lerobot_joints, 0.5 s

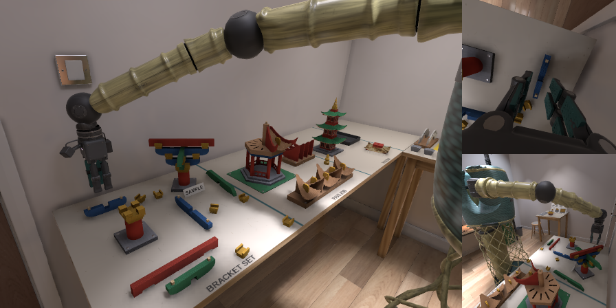R joints 84 16 63 51 106 66 -32, 960 -124 111, -2 0 -100, 90 -44 -2, 35. Torso joints 816. Camera 329 357 502, 35 -86 -38, -92 -38 3
{"j1.pos": 84.5, "j2.pos": 15.8, "j3.pos": 63.0, "j4.pos": 50.5, "j5.pos": 105.5, "j6.pos": 65.6, "j7.pos": -31.7, "grip.pos": 32, "t1.pos": 816.4}

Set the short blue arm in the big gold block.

{"j1.pos": 82.1, "j2.pos": 14.3, "j3.pos": 62.9, "j4.pos": 47.2, "j5.pos": 105.0, "j6.pos": 64.0, "j7.pos": -33.0, "grip.pos": 32, "t1.pos": 816.5}
